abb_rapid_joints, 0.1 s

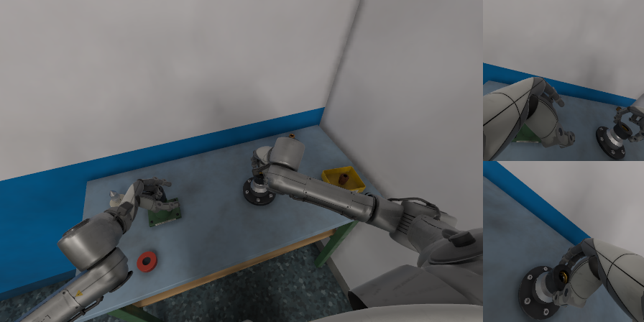R joints 17 44 -39 118 15 -76 54, 576 -262 110, 0 -1 -100, 100 -1 0, 53, tips 13 16 134, 26 85 136, 7 84 136, -11 47 60. L joints 19 42 -55 126 -2 -46 113, 531 40 202, 15 -80 -59, -98 -18 0, 37, tips 13 -14 134, 17 -87 135, 7 -47 80, -11 -43 71. Torso joints 861. Base. Head -20 48. Camera 128 -27 738, 63 -23 -75, -34 -94 0
T_ROB_R: MoveAbsJ [16.9,43.7,-38.9,117.7,14.9,-75.6,53.8], vmax, fine, tool0;
T_ROB_R: g_MoveTo 52.5;
T_ROB_R: Set_thumb [12.9,15.8,134.0];
T_ROB_R: Set_index [26.3,84.6,135.6];
T_ROB_R: Set_middle [6.7,84.5,135.7];
T_ROB_R: Set_ring [-10.8,47.1,60.0];
T_ROB_L: MoveAbsJ [18.5,42.4,-55.2,126.1,-2.0,-46.5,113.4], vmax, fine, tool0;
T_ROB_L: g_MoveTo 37.0;
T_ROB_L: Set_thumb [12.6,-13.8,133.9];
T_ROB_L: Set_index [16.7,-87.2,135.4];
T_ROB_L: Set_middle [6.8,-46.7,80.0];
T_ROB_L: Set_ring [-10.7,-43.3,71.1];
Set_torso [861.2];
Set_base [0.0,0.0,0.0];
Set_head [-19.7,48.1];

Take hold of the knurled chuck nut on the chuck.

T_ROB_R: MoveAbsJ [20.5,54.4,-42.2,116.7,35.9,-56.8,29.6], vmax, fine, tool0;
T_ROB_R: g_MoveTo 57.9;
T_ROB_R: Set_thumb [12.9,13.0,134.0];
T_ROB_R: Set_index [26.3,87.1,135.6];
T_ROB_R: Set_middle [6.7,88.7,135.7];
T_ROB_R: Set_ring [-10.8,46.1,65.0];
T_ROB_L: MoveAbsJ [18.5,42.4,-55.2,125.9,-2.0,-46.4,113.3], vmax, fine, tool0;
T_ROB_L: g_MoveTo 37.5;
T_ROB_L: Set_thumb [12.9,-13.9,133.8];
T_ROB_L: Set_index [16.7,-87.4,135.4];
T_ROB_L: Set_middle [6.9,-46.8,79.9];
T_ROB_L: Set_ring [-10.7,-43.6,71.1];
Set_base [0.1,0.1,0.0];
